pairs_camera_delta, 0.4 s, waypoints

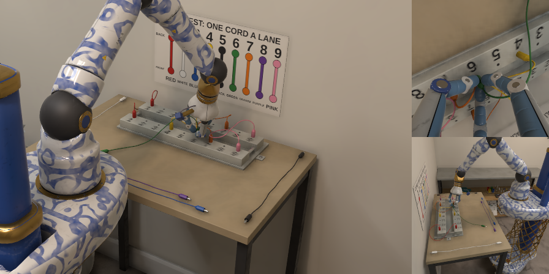R -24 -19 1828, -18 62 76, -13 -78 61, 7, tips 0 -11 144, 10 4 144, -10 6 144. Base. Camera 940, 5 -87 -49

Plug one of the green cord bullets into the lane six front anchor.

position x=-1 y=+11 z=+6 rotation rx=-0.1 ry=+0.0 rz=+0.0 grip=-1 thumb thumb_x=+0 thumb_y=+15 thumb_z=-9 index index_x=-22 index_y=-12 index_z=-15 middle middle_x=+23 middle_y=-12 middle_z=-16 | base forward=+0 left=+0 turn_left=+0.0
